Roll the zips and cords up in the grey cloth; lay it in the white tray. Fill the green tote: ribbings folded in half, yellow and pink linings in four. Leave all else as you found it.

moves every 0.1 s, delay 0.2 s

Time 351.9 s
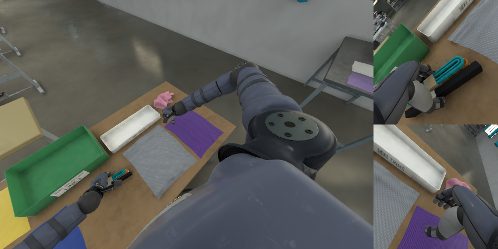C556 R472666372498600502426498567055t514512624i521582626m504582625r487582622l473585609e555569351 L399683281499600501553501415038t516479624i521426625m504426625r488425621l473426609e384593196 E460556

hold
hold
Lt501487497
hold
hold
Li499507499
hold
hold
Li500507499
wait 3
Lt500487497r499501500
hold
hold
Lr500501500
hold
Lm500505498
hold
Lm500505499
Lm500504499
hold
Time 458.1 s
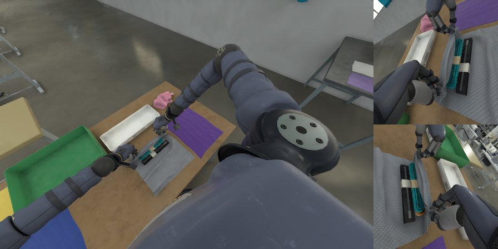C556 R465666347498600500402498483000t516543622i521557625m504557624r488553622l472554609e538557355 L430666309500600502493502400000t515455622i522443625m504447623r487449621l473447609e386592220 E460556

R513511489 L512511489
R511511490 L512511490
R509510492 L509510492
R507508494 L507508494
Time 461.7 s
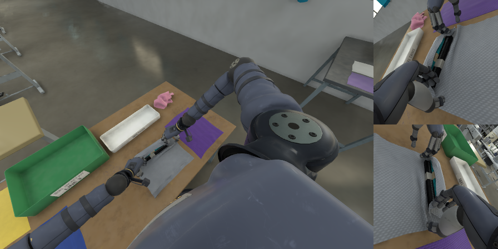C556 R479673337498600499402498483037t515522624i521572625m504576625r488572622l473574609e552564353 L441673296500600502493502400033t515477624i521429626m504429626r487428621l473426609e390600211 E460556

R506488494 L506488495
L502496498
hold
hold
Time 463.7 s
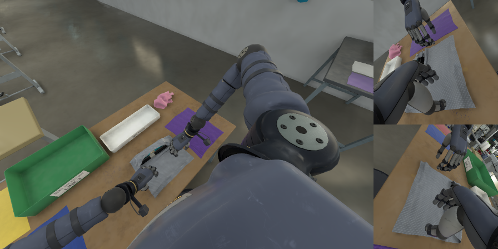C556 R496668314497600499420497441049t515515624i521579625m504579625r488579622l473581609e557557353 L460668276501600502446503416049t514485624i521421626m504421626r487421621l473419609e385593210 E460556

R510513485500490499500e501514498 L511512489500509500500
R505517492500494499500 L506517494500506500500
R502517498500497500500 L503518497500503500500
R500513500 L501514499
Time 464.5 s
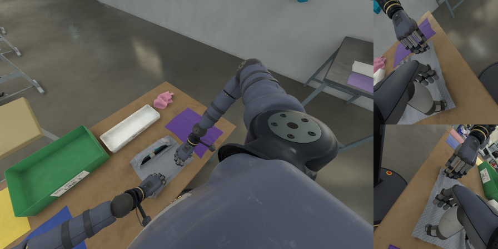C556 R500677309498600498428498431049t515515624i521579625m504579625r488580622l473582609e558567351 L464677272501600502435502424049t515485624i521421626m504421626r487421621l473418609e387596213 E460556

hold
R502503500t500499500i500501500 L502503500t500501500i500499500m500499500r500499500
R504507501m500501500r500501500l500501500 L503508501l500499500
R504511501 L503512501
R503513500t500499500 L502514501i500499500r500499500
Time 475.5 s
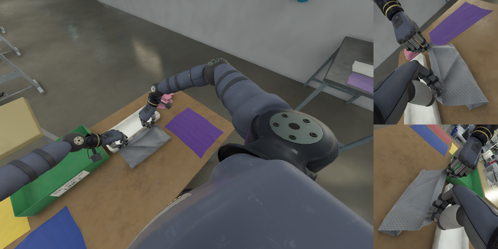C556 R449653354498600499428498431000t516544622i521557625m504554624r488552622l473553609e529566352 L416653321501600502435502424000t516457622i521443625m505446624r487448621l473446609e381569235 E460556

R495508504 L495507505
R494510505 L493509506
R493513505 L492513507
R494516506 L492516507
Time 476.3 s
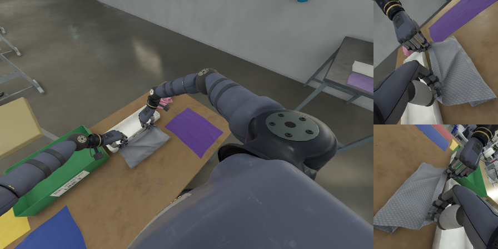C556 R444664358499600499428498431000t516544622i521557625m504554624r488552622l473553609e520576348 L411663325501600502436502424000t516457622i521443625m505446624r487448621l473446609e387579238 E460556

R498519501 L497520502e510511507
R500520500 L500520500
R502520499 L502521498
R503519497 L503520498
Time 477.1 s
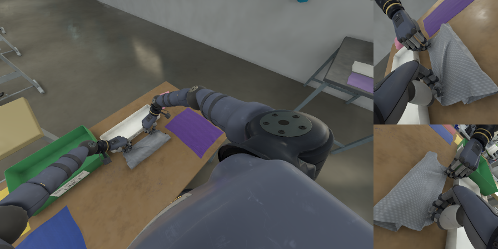C556 R445680357499600499428498431000t516544622i521557625m504554624r488552622l473553609e513587340 L412680325501600502435502424000t516457622i521443625m505446624r487448621l473446609e394590241 E460556

R504507497 L503507496
R503505498 L502505498
hold
L501501499
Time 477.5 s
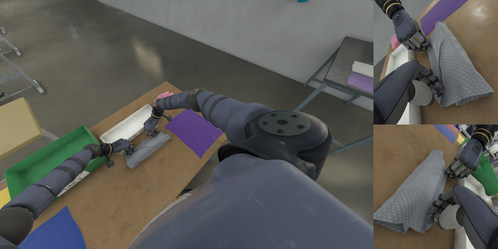C556 R446683356498600499428498431000t516544622i521557625m504554624r488552622l473553609e514589340 L413683324501600502435502424000t516457622i521443625m505446624r487448621l473446609e395592240 E460556

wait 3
L500500500
Li499510497
hold
hold
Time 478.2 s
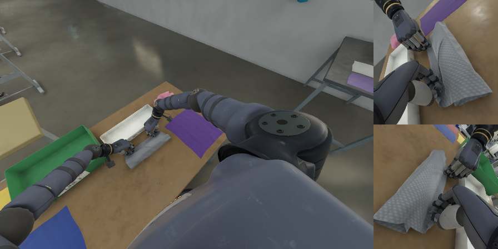C556 R447683356498600499428498431000t516544622i521557625m504554624r488552622l473553609e514589340 L413683323501600502435502424000t515457622i521443625m504446624r487448621l473446609e395592240 E460556

Lt502487495r500501500l500501500
Lm500503499
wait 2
R500502500 L500501500i500511496
L500502500
R501501500t500507497i499493497m500499499r500502500l500502500 L500502499t501493497i500507497m500501499r500498500l499498500
Rt500495501i500500499m500504501r500507500l500506500 L499501498t500504501i499500499m500496501r500493501l500494500
R502501502t499489502i500504500m500507501r500507499l500510500 L498501498t499510502i499496500m500493501r501492500l498491500
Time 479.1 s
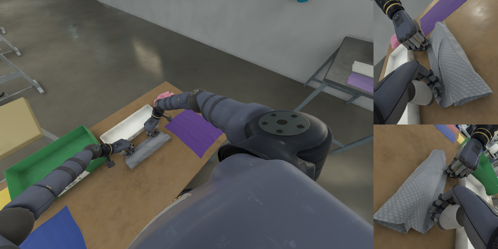C556 R446683356498600499428498431000t516544622i521557625m504554624r488552622l473554609e514589340 L413683324501600502436502424000t516457622i522443625m504446624r487449621l473447609e395593240 E460556

Rt499487502i500505500m500507501r500508500 L498501498t499512502i499495500m500492501r500492500l500494500
R501500502t499488502i500507501m500506501r500507500l500507500 Lt499512502i500492501m500494501r500493500l500493500
R501500502t500491501i500506501m500504500r500506501l500505500 L499500499t500507501i500492501m500496501r500494500l501494500
R502500502t500492501m500504500r500505500l500504500 L499501499t500505500i500492500m500496500r500495500l500494500
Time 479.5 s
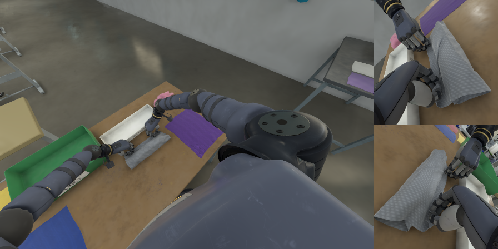C556 R447683356499600499428498431011t515535624i521561625m504561625r488560621l473563609e514589340 L412683323501600502436502424011t515466624i521440625m504439625r488440621l472439609e395593239 E460556

Rt500492500i500503500m500504500r500505500l500504500 L498501498t500505500i500492500m500496500r500496500l500495500
R502500502t500492500i500503500l500503500 Lt500506500i500493500r500496500
Rt500491500i500504500m500504500r500504500l500504500 L499501498t500508500i500492500m500496500r500496500l500496500
R501501502 L499501498t500507500
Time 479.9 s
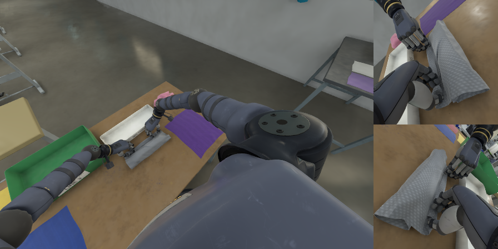C556 R448683357499600499428498431024t515527624i521566626m504566625r488566622l473568609e514589340 L412683322501600502435502424023t515471624i521432625m504434625r487434622l473432609e395593239 E460556

R501501502t500493500i500504500m500504500r500504500l500504500 L498501498t501508500i500493500m500496500r500496500l500496500
R502501501 Ll500497500
R502502501t500494500i500504500m500504500r500504500l500504500 L498501498t501508501i501496501m500496500r500496500l500496500
R502503502 L498501498
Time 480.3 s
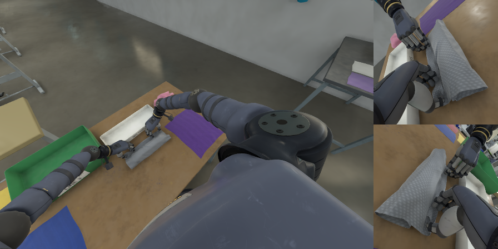C556 R448683358498600499428498431035t515520624i521570626m504570625r488571622l473572609e515589340 L411683321501600502435502424036t515478624i521425625m504430625r488429622l473428609e394593238 E460556

R502503502t501493501i500505500m500504500r500504500l499504500 L498501498t500508501i500497501m500496500r500496500l500496500
R503502502 Lt500506500i500498500
R503502502t500490501i500507500m500504500r500504500l500504500 L499502499t500506500i500497500m500496500r500496500l500496500
Rt500490500l500503500 L499502499
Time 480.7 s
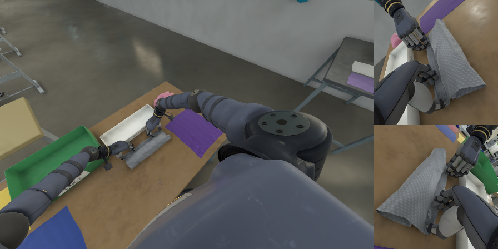C556 R449683358498600499428498431039t515520624i521573625m504574625r487575622l473576609e514590340 L411683321501600502436502424046t515485625i521421626m504426625r487425622l473423609e394593238 E460556

R503502502t500489500m500504500r500504500l500504500 L498501498t500506500i500497500m500496500r500496500l500496500
R503503503t500489500 L498501498m500496500
R503502503 L498502499
Li500501500m500499500
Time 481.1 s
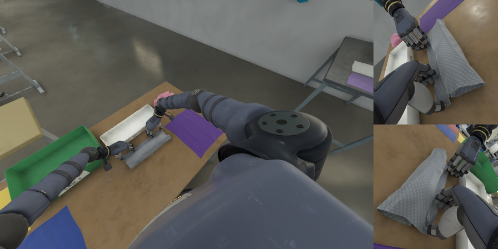C556 R449683359499600499428498431049t515515624i521579625m504578625r487579622l472581609e515590340 L410683320501600502435502424054t515488624i521417626m504421625r487421622l473419609e393593237 E460556

Lt500495500m500502500r500504500l500504500
Lt500487499i499507499m500504499
L499501499t501480497i499510499m500506499
Rt500494501 Lt501479497i499512499m500505499
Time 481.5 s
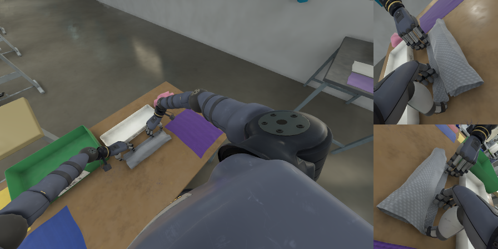C556 R450683359499600499428498431051t515513624i521579625m504579625r487580622l472582609e515590340 L410683320501600502435502424056t515489624i522415626m504421625r487422622l473420609e393593237 E460556

L499501500t501489498m500505499r500503500l500503500
Rt500495501 Lt500499501i500509500m500503500r500504500l500504500
R502503501 Lt499505502r500505500l500505500
Rt500495500 Lt499507502i500507500m500502501r500504500l500504500
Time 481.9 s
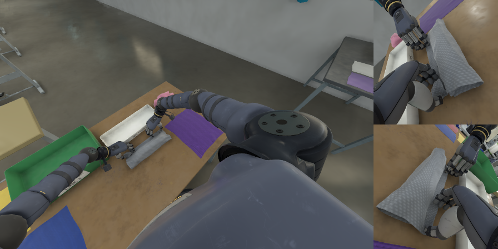C556 R450683359499600499428498431051t515513625i521580625m504579625r487580622l472582609e515589340 L410683320501600502435502424031t516468622i521419625m504427624r487425622l473423609e393593237 E460556

Lr500503500l500503500
Lt499504500r500502500l500502500
Lt500503500i500506499
R501502500 L498500500t500503500r500501500
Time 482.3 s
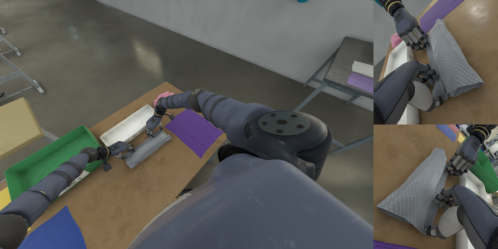C556 R450683359499600499428498431051t515513625i521580625m504579625r487580622l472582609e515589340 L410683320501600502435502424036t515475624i521419626m504429625r488430622l473428609e393593237 E460556

R501496500t499495500 L500495501
R500488500t499494500i500501500m500502500r500501500l500502500 L501488502t500502501
R500480500499502500500t500498500 L502480502500498500500t500504501i500501500m500497500r500497500l499497500
R501477498499505500500i500503500m500503500r500503500l500503500 L502477500500496500500t500506500m500494500r500492500l499493500
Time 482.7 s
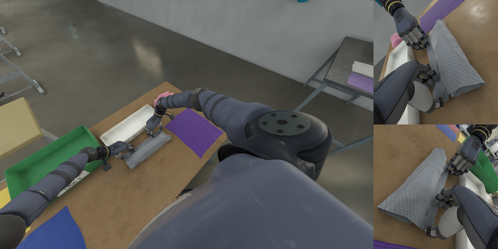C556 R450681359499600499428499431055t515509625i521580625m504579625r487580622l472582609e517587342 L411681320501600502436502424036t515477624i521424625m504429625r488431622l473429609e392591236 E460556

R504479498500509501500t500502500 L502478498500492500500t500510500i500493500m500489500r500488500l500487500
R505483499500512501500t500500499i500504500m500504500r500504500l500503500 L503483497500488500500t500505500i500498500m500495500r500492500l500493500
R506487499500514500500 L503487496500486500500t500508500i500493500m500492500r500491500l501493500e487473500
R505490499500515500500t500497500i500504500m500504500r500504500l500503500 L503490496500486499500t500504500i500497500m500497500r500496500l500496500e490470506
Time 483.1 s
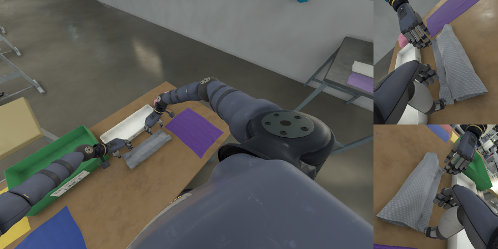C556 R451672359498600499420498440058t515510625i521583625m504583625r487583622l472586609e527580348 L411672320500600502445502417051t515486624i521420625m504420625r487421622l472418609e386583234 E460556

R504493498499513500500l500502500 L502493497500487499500t500506500i500494500m500494500r500493500l500493500e494473509
R504495498499511500500 L503496497500488500500r500496500e497480508
R504496498500511500500t500498500i500502500m501502500r500502500l500501500 L504497496500489500500t500505500i500496500m500495500r500495500l501499500e497491500
R504496498500513500500r500502500l500502500 L506496496500488499500t500503500m500497500l500499500
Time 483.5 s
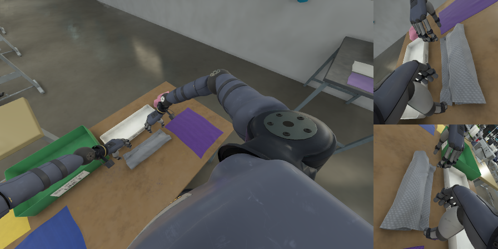C556 R453669358498600499410498456064t515507624i521586625m503586625r487587622l472589609e534575351 L412669318500600502461502408062t515491624i521415625m504415625r487414622l472411609e383572236 E460556

R505497498500514500500t500497500i500503500m500503500r500503500l500503499 L505496497500486499500t500504500i500497500m500497500r500497500l500497499
R505497498500515501500 L503497496500484500500m500498500
R505497497500515500500t500497500i500503500m500504500r500503500l500504499 L502497496500484500500t500503500i500496500m500497500r500497500l500497499
R505497497500515500500 L502497497500485500500l500498499
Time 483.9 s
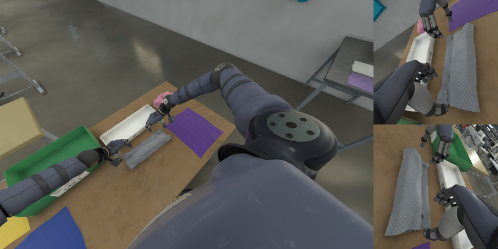C556 R455668357497600499403497476069t515504624i521589626m504589625r487589622l473590609e538569353 L415668317501600502480502402069t515495624i521411625m504411625r487411622l473409608e382579229 E460556

R504497497500515500500t500497500i500503500m500503500r500504500l500503499 L503497497500485500500t500503500i500497500m500497500r500496500l500497499
R505498497500515500500m500502500 L504498496500485501500
R504497497500515500500t500496500i500504500m500503500r500503500l500503499 L504498496500485501500t500504500i500497500m500496500r500497500l499496498
R504497497500515500500r500502500e483479500 L504498496500485500500m500497500r500498500
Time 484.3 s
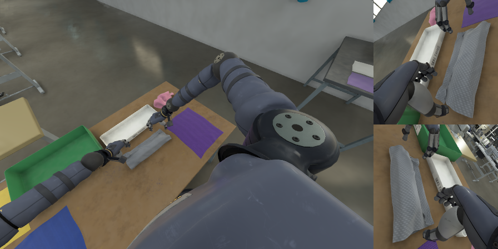C556 R457666356497600500400497498076t515502624i521592626m504592625r487593622l472594607e534559354 L416666315500600502503502400075t515498624i521408625m504408625r487407622l473407608e384587222 E460556

R505498498500515500500t500497500i500503500m500503500r500503500l500503499e494489500 L505498496500485500500t500504500i500496500m500496500r500497500l499497499
R507500498500515499500e498494500 L506498496500486500500t500502500m500498500
R506499497500515499500t500497500i500503500m500503500r500503500l500502499e499497500 L505498497500486500500t500503500i500497500m500497500r500497500l499495498
R505499497500515500500e499499500 L504499497500485500500
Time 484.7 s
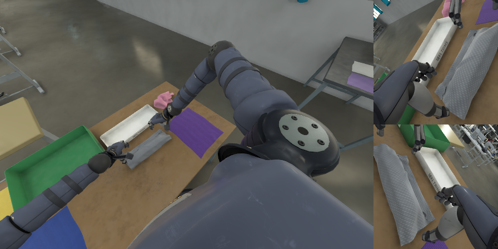C556 R459666355497600500402497521083t515498624i521596626m504595625r487596622l473596606e530553354 L418666313500600502525502403084t515502624i521404625m504404625r487404622l472405607e387593220 E460556

R505500496500515500500t500497500i500503500m500504500r500503500l499503499e500501500 L504500496500485501500t500503500i500497500m500497500r500497500l500497499
R504500496500515500500e501503500 L505500495500485501500
R504500496500515500500t501498500i500502500m500503500r500503500l499503498e504508500 L505500496500485500500t500502500i499498500m500497500r500497500l500498499
R505502497500515500500l500502499e507512500 L504503496500486500500
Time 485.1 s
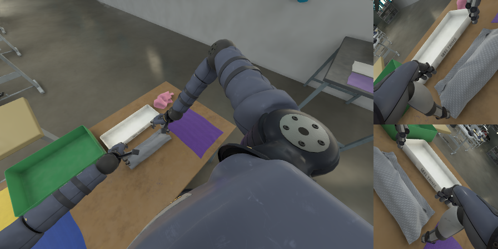C556 R461665354497600501409497542090t514495624i521599626m504599625r487599622l472599605e531553354 L419665312499600502546503411090t515506624i522401625m504401625r487401622l472402606e391598221 E460556

R504503497500514500500t500498500i500502500m500502500r500502500l500502499e509513500 L504503497500487500500t500502500i500498500m500498500r500498500l500497499
R504504497500512500500l501500500e509517499 L504505497500488500500
R503504497500511500500r500502500l500501500e509515499 L503505498500489500500m500499500r500498500l500498499
R502504498500509500500t500499500e508513499 L503504498500491500500
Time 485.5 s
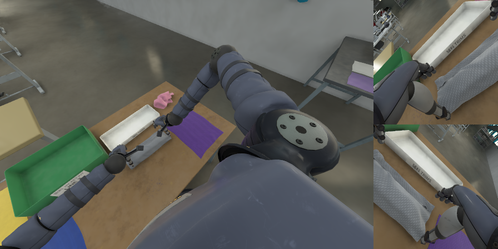C556 R463667352498600501420497560094t515492624i522602625m504601625r487601622l472601604e534559354 L421666310499600502562503422094t515508624i521398625m504399625r487399622l472399604e394602222 E460556

R502504498500507500500i499501500m500501500e506511499 L502503498500493501500m500499500
R501503498500505500500e505509499 L501503498500495500500
R501501499500504500500e504507499 L501502499499497500500
Lt500501500
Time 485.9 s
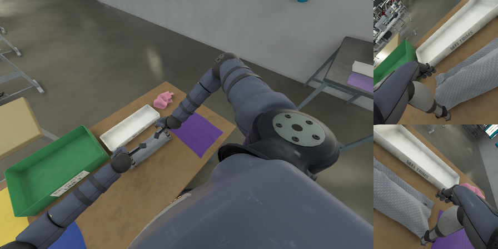C556 R464668351498600501427497568096t515491624i521603625m504602625r487603622l472600605e537564354 L422668309498600502571503429095t515508624i521398625m504398625r487397622l472398604e397605223 E460556

R500500500 L500500500500500500500
hold
hold
R500501500t500503500i500497500m500497500r500497500l500499500 Lt500495500i500504500m500504500r500504500l500503502
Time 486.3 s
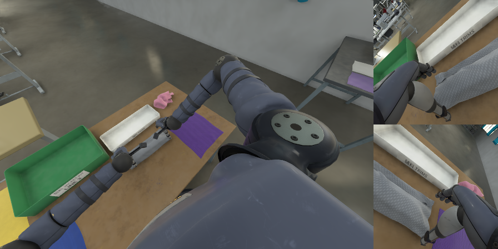C556 R464668351498600501428498570096t515491624i521602625m504602625r487603622l472600605e537564354 L422668309498600502572503430096t515509624i521398625m504398625r487397622l472398604e398605223 E460556

R501503500i500497500 L500503499t500495501i500504501m500501500
R502504499500501500500i500498500 L500505499t500499500i500501500r500501500l500501500
R502505499t500503500i501500499m500496500r500496500l499500500e504509498 L500506499500501500500t500500501i500501500m500501500r500505500l500504502
R501505499t500506500i501498498m500495500r500496500l499499501e505509498 L499505499t500495502i500504501m500503500r500506500l500504502
R501505499m500495500r500496500e504508498 L499506499t500497500i500505500m500506500r500504500l500500501
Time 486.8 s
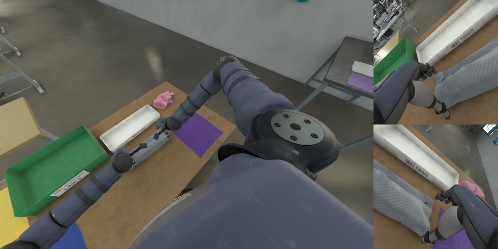C556 R465669351498600501429498570088t515494624i520595627m504600625r487600622l473596606e538566353 L422669309498600502571502430091t515506624i521401626m504400625r487400622l472401605e398606223 E460556

R501505499t500503501i500508498m500499500l500501500e503508498 L499506499t500492499r500504500l500503501
R501506499t500509501i500504500m500496500r500497500l499500500e503508498 L500505499m500505500r500504500l500504502
R501506499500501500500t500501500i500498499m500499500l500499500e503508498 L500505499t500499499i500503500m500505500
R501505499i500498499m500497500r500497500l500499501e503508498 L500506499t500496500i500504500m500505500r500504500l500503501
